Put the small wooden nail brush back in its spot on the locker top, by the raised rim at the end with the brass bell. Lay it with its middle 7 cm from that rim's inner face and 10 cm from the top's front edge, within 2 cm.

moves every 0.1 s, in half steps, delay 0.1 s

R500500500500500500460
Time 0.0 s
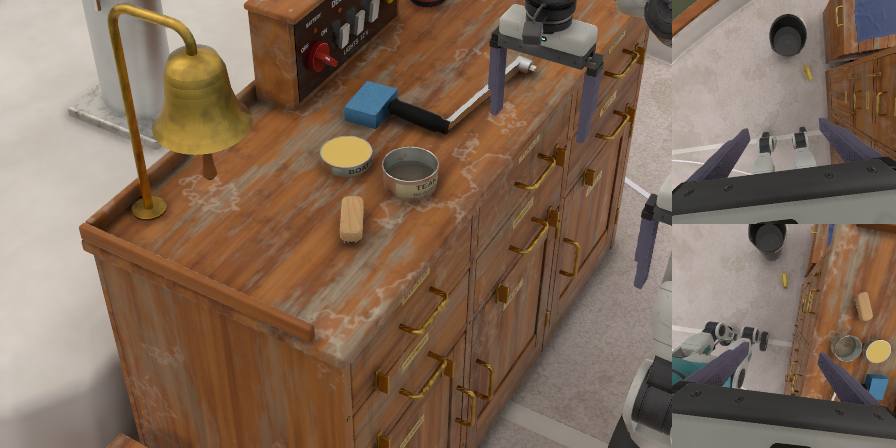C541 R570747587500600500416500555128e569692661 L608758503500600500416500555128e681692483

R486506501500512500460
R464514505500532500460
R442522507500554500460
R426530508500570500476
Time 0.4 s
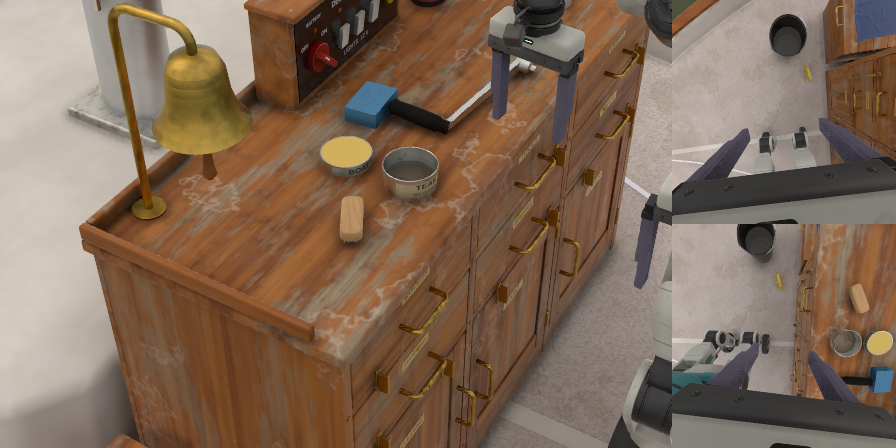C541 R565749587500600500427500568086e570692661 L609758503500600500416500555128e681692483

R418532509500578500500
R414532509500580502500
R415534511500580502500
R417536511500578502500
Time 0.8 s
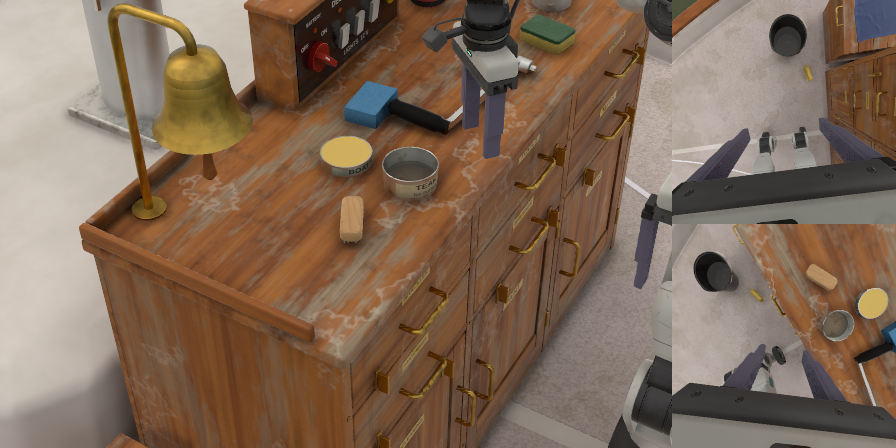C541 R547756589501600500478500597068e571689661 L609758503500600500416500555128e681692483

R416536509500578502500e482500479
R416536507500580502500
R416538507500580502500
R418540509500578502500
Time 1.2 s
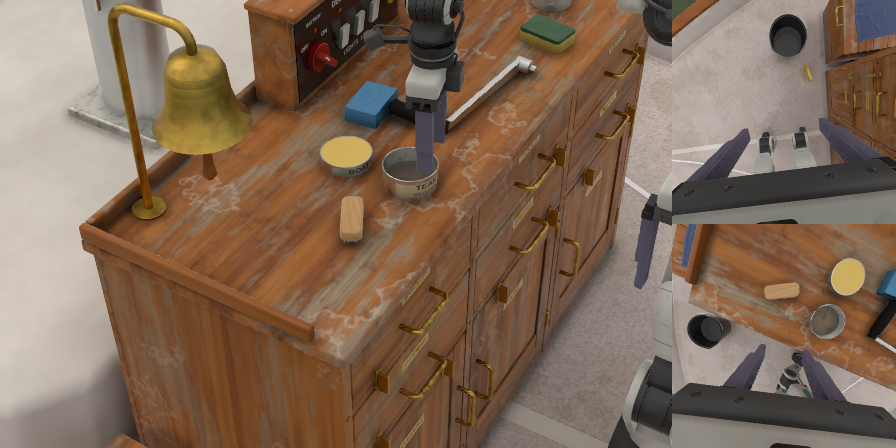C541 R528764592501600500538500593068e567690656 L609758503500600500416500555128e681692483

R420544509500578502500
R422548507500580502500
R426550504500578502500
R432552504498574502500
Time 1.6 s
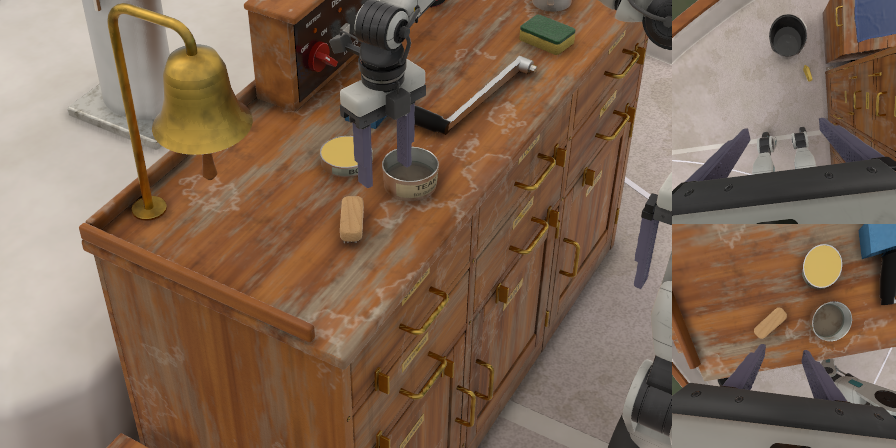C541 R511774594501600501584499554068e560698651 L609758503500600500416500555128e681692483

R444556505498568502500
R458558504500562502500e484612479
R472552500500550502500e492582481
R486532495500534502500e497538488
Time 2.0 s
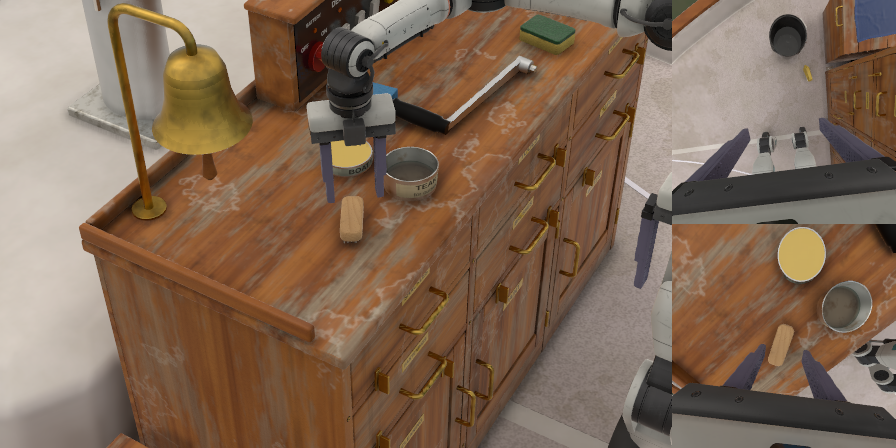C541 R500787595501600500600499507068e555719647 L608758503500600500416500555128e681692483

R496520500500520502500e500512498
Re500504500
R500502498500500500500
hold
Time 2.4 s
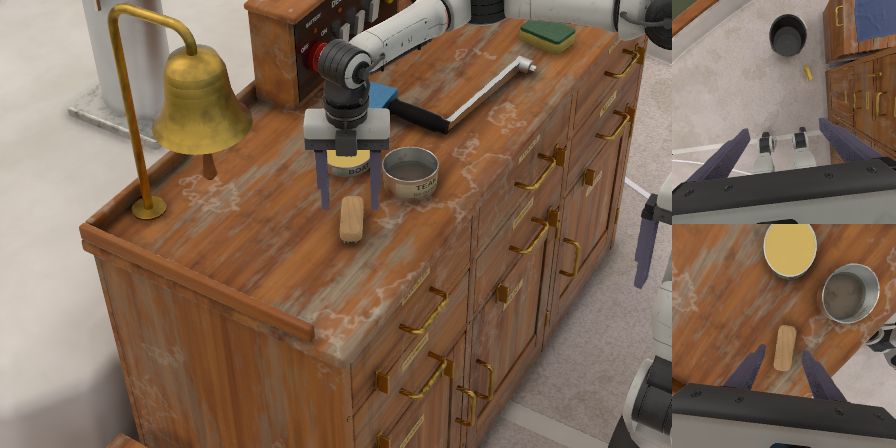C541 R499790595500600500600500494068e555725645 L608758503500600500416500555128e681692483

hold
R500514502500498500500e502492506
R500532504500496500500
R500540504
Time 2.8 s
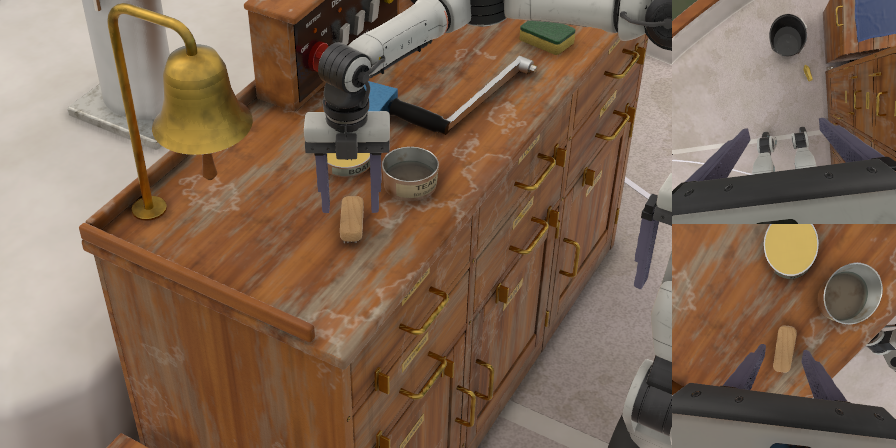C541 R499793595500600500600500495068e555725645 L609758503500600500416500555128e681692483

R502540502500498500484
R502532500
R500520500
R498510500
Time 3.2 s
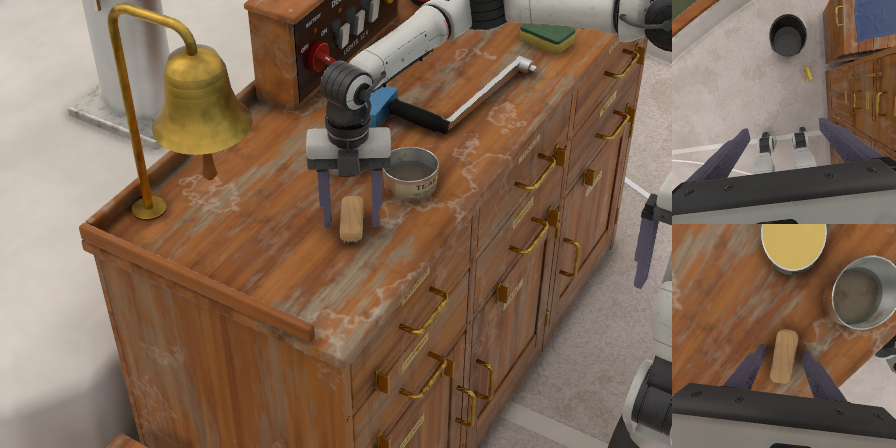C541 R499800596500600500600500497066e555727645 L609758503500600500416500555128e681692483

hold
hold
R502500500500500500472
hold
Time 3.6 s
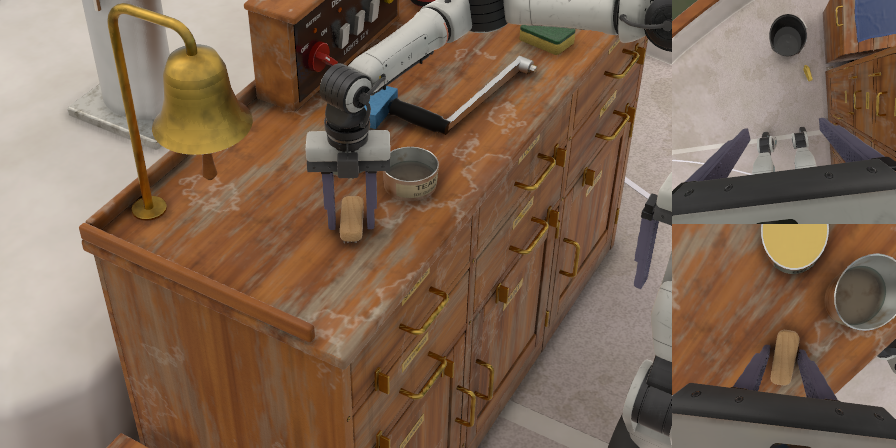C541 R499801596500600500600500497041e555728645 L609758503500600500416500555128e681692483

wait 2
R500496500500500500490
R498478500
R498458496
R497448488
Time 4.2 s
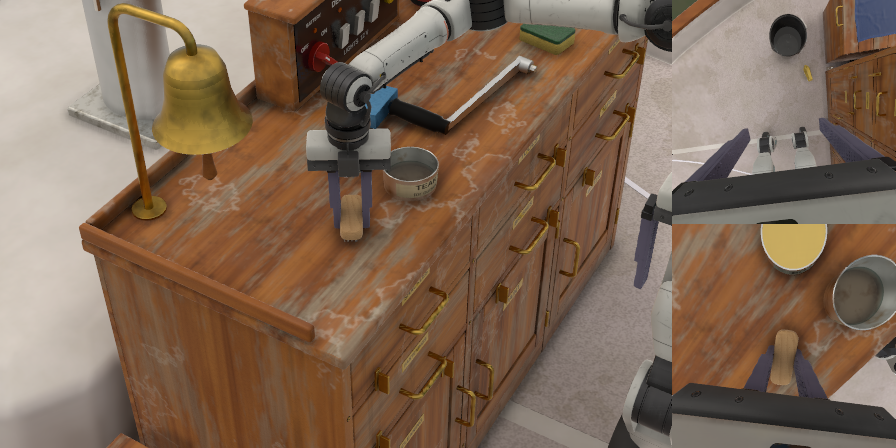C541 R499798596500600500600500497035e555726645 L608758503500600500416500555128e681692483

R494450482
R497470488
R500492496
hold
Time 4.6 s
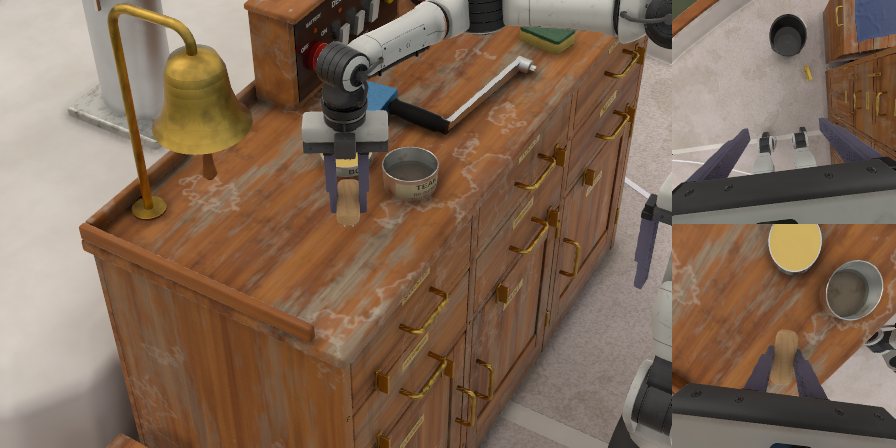C541 R498790593500600500600500497035e554728643 L608758503500600500416500555128e681692483

hold
hold
hold
R492496479
R484492455
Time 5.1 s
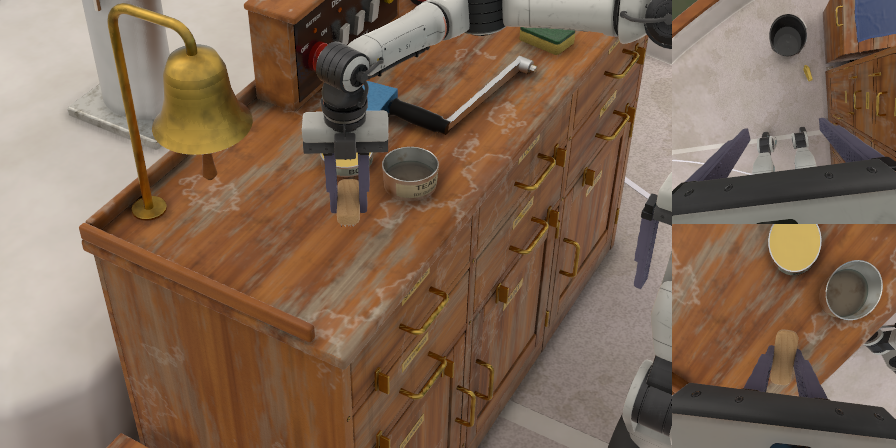C541 R498790593500600500600500497035e554728643 L609758503500600500416500555128e681692483

R478492432
R475490418
R474492412
R472496412
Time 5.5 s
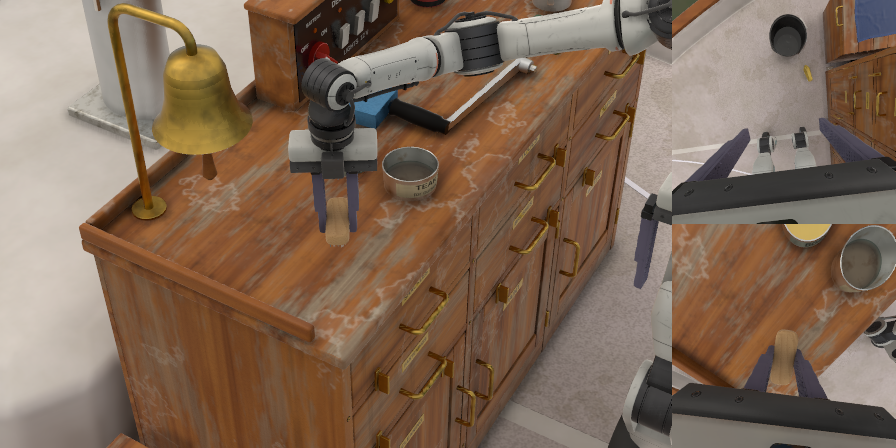C541 R493788577501600500600499497035e550736626 L608758503500600500416500555128e681692483

R473508414
R473520420
R479538440
R487550463
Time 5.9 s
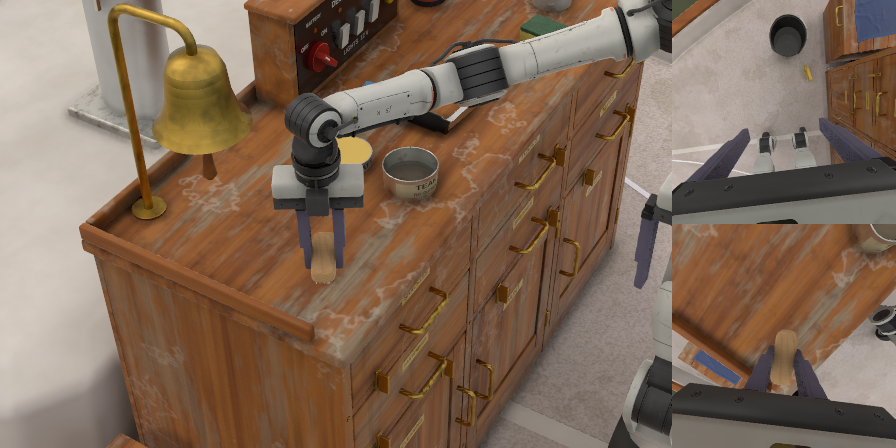C541 R488791559501600500600499497035e548735603 L608758503500600500416500555128e681692483

R493548485
R496536494
R498524498
R500514498
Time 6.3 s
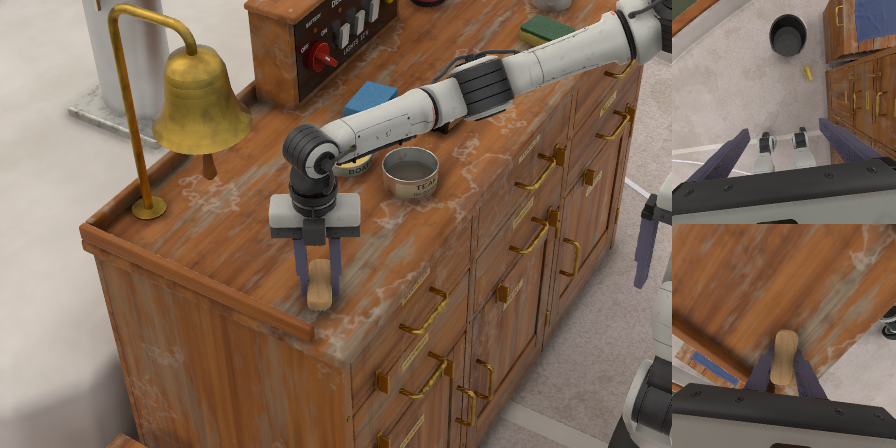C541 R486800556500600500600500497035e549736597 L608758503500600500416500555128e681692483

R500508500
hold
hold
R500500500500500500533
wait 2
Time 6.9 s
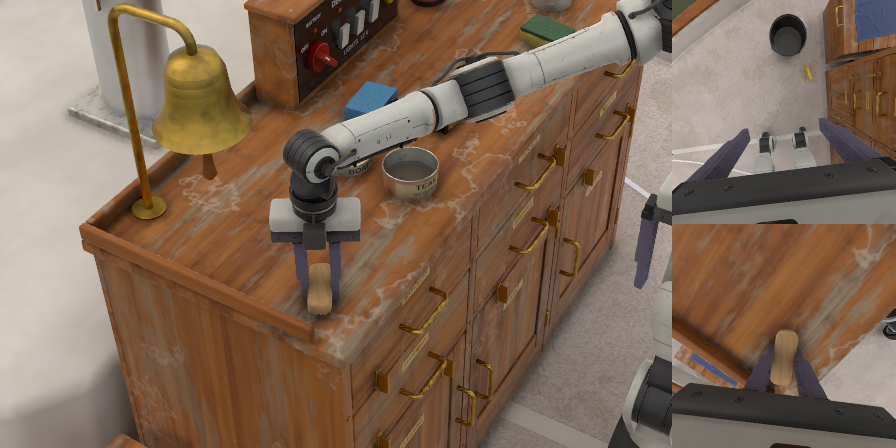C541 R486801556500600500600500497035e549737596 L609758503500600500416500555128e681692483

hold
hold
hold
R500498500
R500478500
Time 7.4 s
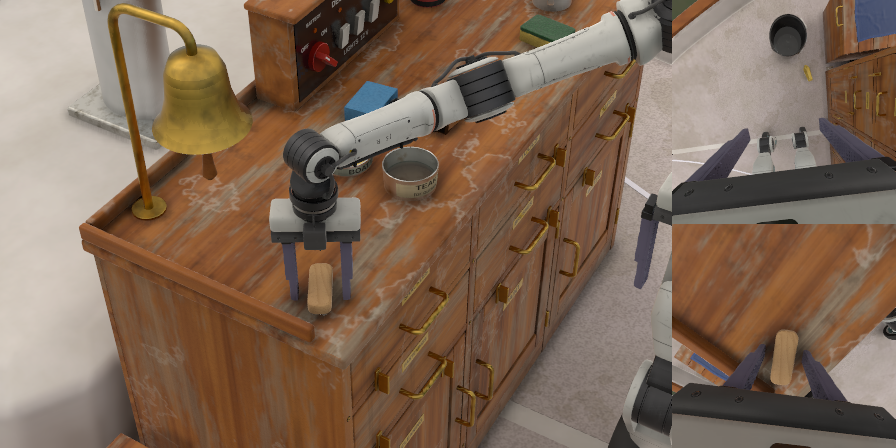C541 R486801556500600500600500497068e549737596 L609758503500600500416500555128e681692483

R500454500
R500432500
R500418500
R500414502
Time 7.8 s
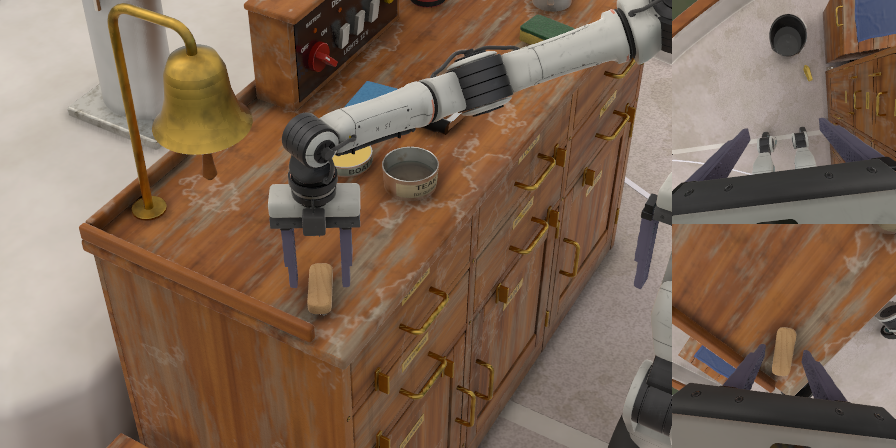C541 R486792555500600500600500497068e548734597 L609758503500600500416500555128e681692483

R502416500
R502432500
R500452500
R500476500
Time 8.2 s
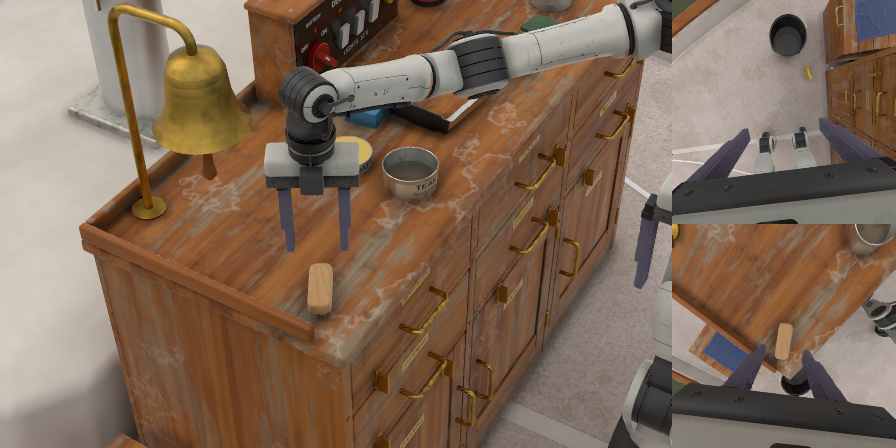C541 R487774556500600500600500497068e547726596 L609758503500600500416500555128e681692483

hold
R500500500
hold
hold
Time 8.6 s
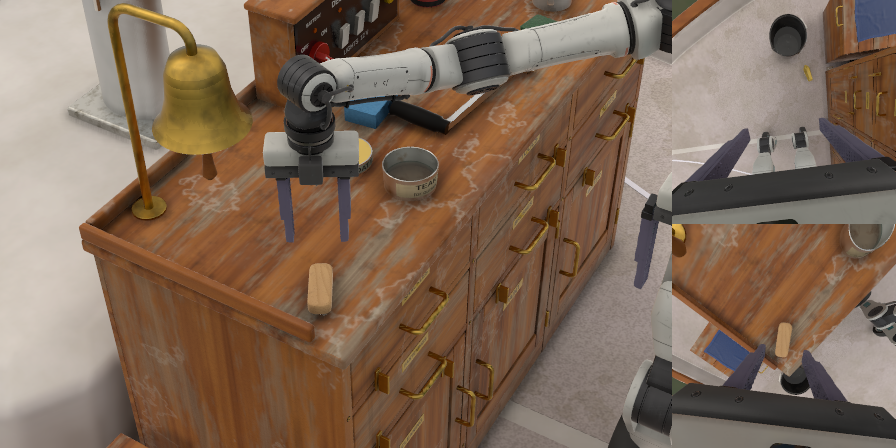C541 R487771556500600500600500497068e547724596 L608758503500600500416500555128e681692483

hold
hold
hold
hold
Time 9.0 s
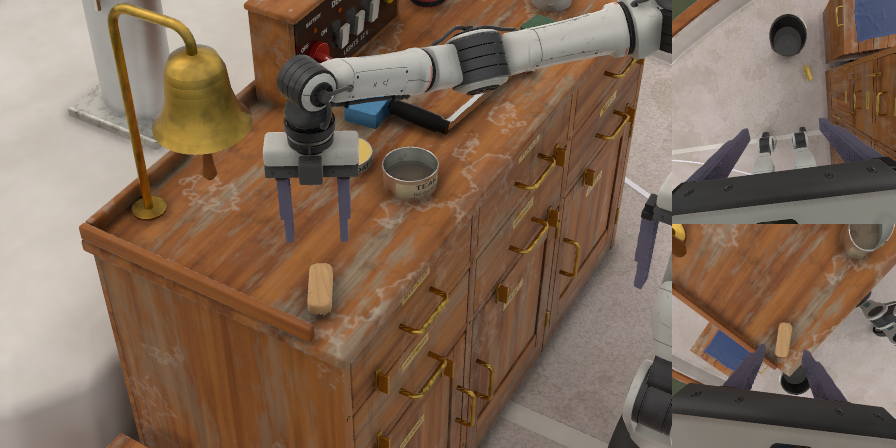C541 R487771556500600500600500497068e547724596 L609758503500600500416500555128e681692483

hold
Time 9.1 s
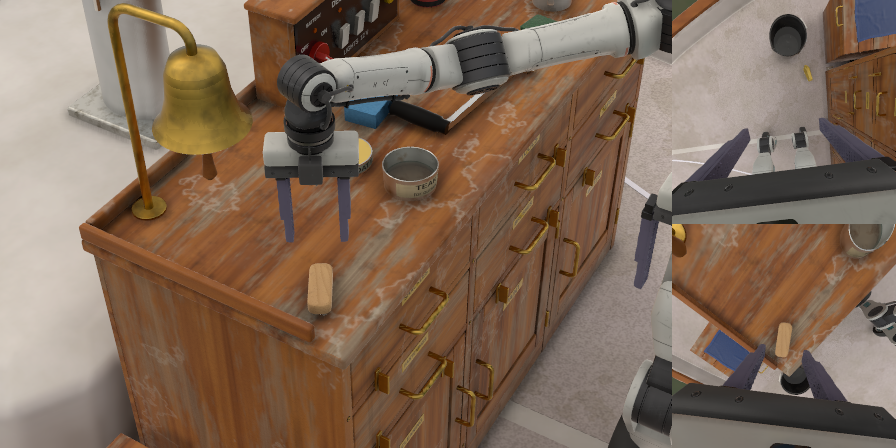C541 R487771556500600500600500497068e547724596 L609758503500600500416500555128e681692483

hold
hold
hold
hold
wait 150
done
